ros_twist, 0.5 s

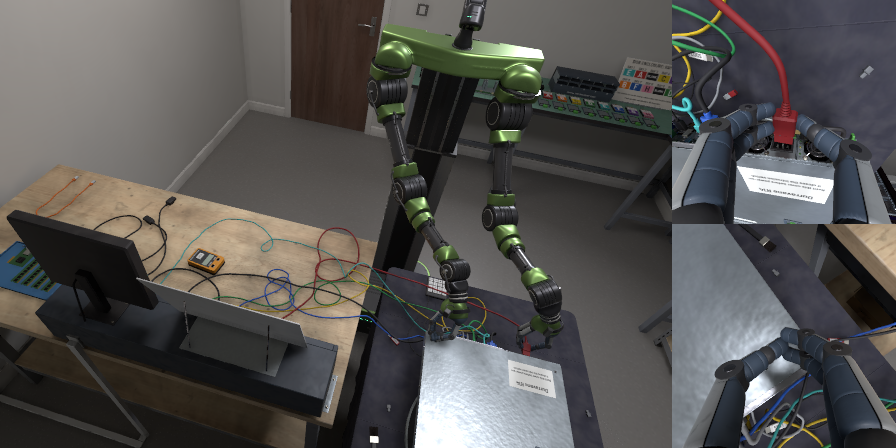R 729 136 955, 50 -29 -82, -51 -86 0, 0, tips 0 -4 144, 12 5 146, -12 5 144. L 650 451 928, 16 -15 -98, 14 98 -12, 20, tips 0 20 144, 12 -17 146, -12 -17 146. Base. Camera 1463 -127 2107, -70 -11 -70, -24 97 8

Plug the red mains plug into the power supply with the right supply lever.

right_twist: {linear: {x: 0.000, y: 0.000, z: 0.000}, angular: {x: 0.00, y: 0.00, z: 0.00}}
right_gripper: {position: 0.000}
right_thumb: {thumb_x: 0.000, thumb_y: 0.000, thumb_z: 0.000}
right_index: {index_x: 0.000, index_y: 0.000, index_z: 0.000}
right_middle: {middle_x: 0.000, middle_y: 0.000, middle_z: 0.000}
left_twist: {linear: {x: 0.007, y: -0.001, z: 0.000}, angular: {x: 0.01, y: 0.01, z: 0.00}}
left_gripper: {position: 0.005}
left_thumb: {thumb_x: 0.000, thumb_y: 0.000, thumb_z: 0.000}
left_index: {index_x: 0.000, index_y: 0.000, index_z: 0.000}
left_middle: {middle_x: 0.000, middle_y: 0.000, middle_z: 0.000}
cmd_vel: {linear: {x: 0.000, y: 0.000}, angular: {z: 0.000}}
